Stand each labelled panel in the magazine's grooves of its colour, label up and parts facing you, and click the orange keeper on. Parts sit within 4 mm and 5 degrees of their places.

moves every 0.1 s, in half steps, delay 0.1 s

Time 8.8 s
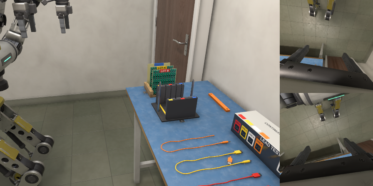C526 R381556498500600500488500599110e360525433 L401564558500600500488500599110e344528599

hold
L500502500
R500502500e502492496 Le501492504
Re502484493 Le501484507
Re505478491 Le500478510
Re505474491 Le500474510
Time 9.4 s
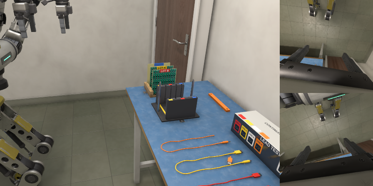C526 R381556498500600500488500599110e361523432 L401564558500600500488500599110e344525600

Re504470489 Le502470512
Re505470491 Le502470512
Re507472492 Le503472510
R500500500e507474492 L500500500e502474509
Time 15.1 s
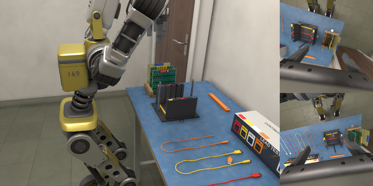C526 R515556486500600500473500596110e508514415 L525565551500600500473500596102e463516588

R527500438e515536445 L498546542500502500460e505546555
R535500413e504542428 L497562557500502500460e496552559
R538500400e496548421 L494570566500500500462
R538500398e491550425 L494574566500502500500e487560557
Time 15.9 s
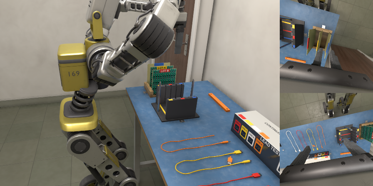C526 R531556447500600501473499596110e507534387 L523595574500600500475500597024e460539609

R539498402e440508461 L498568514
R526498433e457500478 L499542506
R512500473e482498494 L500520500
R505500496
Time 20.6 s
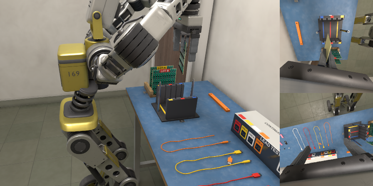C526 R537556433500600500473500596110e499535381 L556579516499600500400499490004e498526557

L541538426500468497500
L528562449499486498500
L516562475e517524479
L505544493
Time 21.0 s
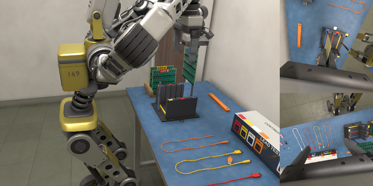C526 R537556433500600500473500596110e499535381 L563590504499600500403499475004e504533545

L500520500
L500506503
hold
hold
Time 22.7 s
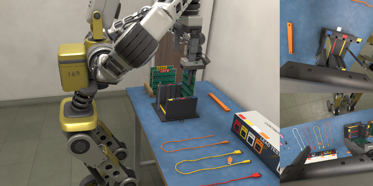C526 R537556433500600500473500596110e499535381 L563619504499600501403499476004e511545549

L500540500e511528507
L500522500e507522509
L501508502
L500502500
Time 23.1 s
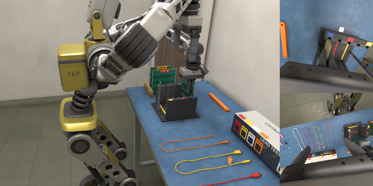C526 R537556433500600500473500596110e499535381 L563627504499600501403499476004e512550550

hold
hold
L500500500500500500520
hold
hold
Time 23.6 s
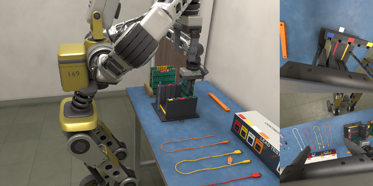C526 R537556433500600500473500596110e499535381 L563627504499600501403499476021e512550550

hold
L500496500
L500484500
L500464500
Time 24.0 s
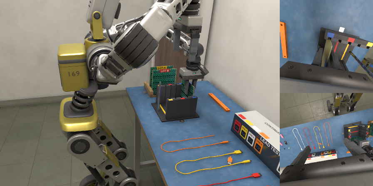C526 R537556433500600500473500596110e499535381 L563626504499600501403499476024e512549550

L500434500
L500410503500496500500
L492412519500482500500
L485428535500464500500
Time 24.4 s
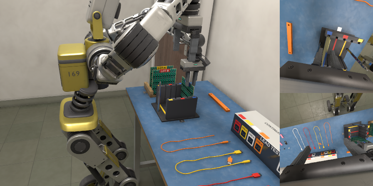C526 R537556433500600500473500596110e499535381 L563611505499600501404500473024e509541552

L479460550500450500500
L478486559500442500500e471462544
L475500561500438500500
L475504561500436500500
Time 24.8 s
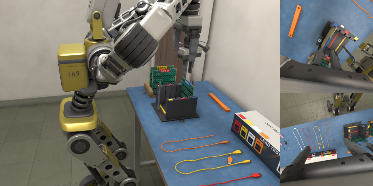C526 R537556433500600500473500596110e499535381 L558604516500600500421500439024e502533561

L475504561500436500500
L476504563500438500500
L475502561500438500500e472492551
L476502560500438500500e475504558
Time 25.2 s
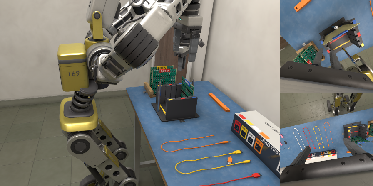C526 R537556433500600500473500596110e499535381 L553604529500600500458500409024e496529571

L476504563500438500500e475510561
L475504561500438500500e472508558
L475502561500440500500e471512557
L475502561501448502500e467510552
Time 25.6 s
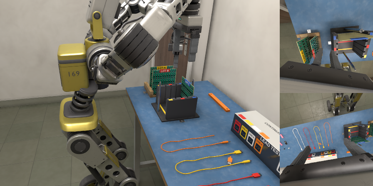C526 R537556433500600500473500596110e499535381 L547605543500600500504500400024e489531584

L478504553501468502500e474514544
L484502538500486500500e480518536
L492500519e489514522
L498500507e498506507
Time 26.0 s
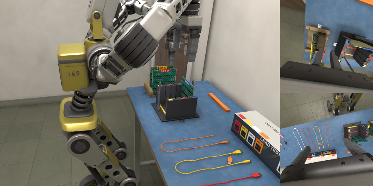C526 R537556433500600500473500596110e499535381 L543606553500600500525499403024e484534592

hold
hold
hold
L500514500
L500530500
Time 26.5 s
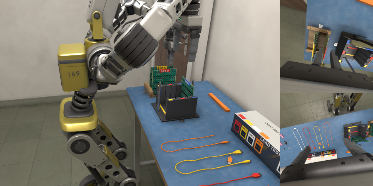C526 R536556433500600500473500596110e499535381 L543606553500600500524500403024e485534592

L500552500
L500570500e521534507
L500574500e522544511
L500564500502498499500e519538508
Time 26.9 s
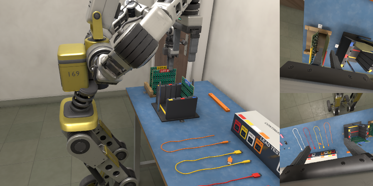C526 R537556433500600500473500596110e499535381 L543618553500600500524500403024e489541594

L500546500e514522502
L500528500500500500500
L500512500
L500504500
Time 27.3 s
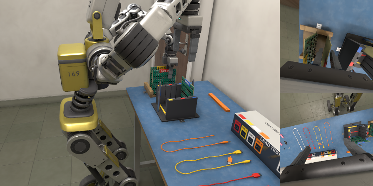C526 R537556433500600500473500596110e499535381 L543627553500600500525500403024e491544594

hold
L500500500500500500476
hold
hold
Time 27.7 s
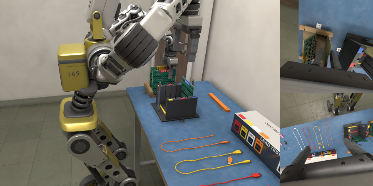C526 R537556433500600500473500596110e499535381 L543627553500600500525500403004e491544594

hold
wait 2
L500484500
L500464500
L500434500
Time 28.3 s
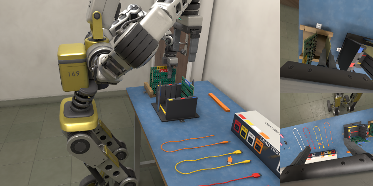C526 R537556433500600500473500596110e499535381 L543625553500600500525500403004e490543594

L500410500
L500394500
L499390498
L500390497500506500500e480460485
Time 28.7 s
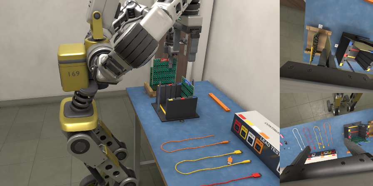C526 R537556433500600500473500596110e499535381 L543605553500600500525500403004e484536594

L501394492500516500500
L501410476501534502500
L503432459501552502500
L506456444500562500500
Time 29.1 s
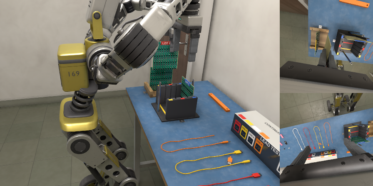C526 R536556433500600500473500596110e499535381 L543584549500600501506501400004e484530589

L508476433500564500500
L508492427498564501500
L510498426498564501500e535502457
L508500427500564500500e532502454
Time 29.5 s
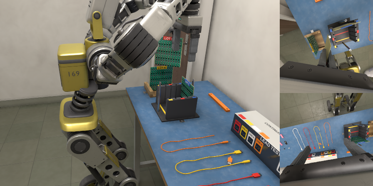C526 R537556433500600500473500596110e499535381 L545579535499600500459500409004e491530580

L507500425500564500500e532506454
L507500425500564500500e533508451
L507502425498564501500
L507504425498564501500
